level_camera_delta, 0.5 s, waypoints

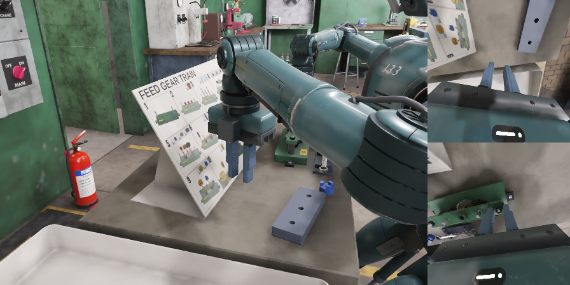R 260 331 1003, 0 100 0, 32 0 95, 22. L 43 287 535, 1 100 0, 78 0 -63, 22. Base. Camera 1274, -1 39 92, 100 2 0

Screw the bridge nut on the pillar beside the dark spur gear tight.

R500499501500439500500 L500500500500500500500 B500500500
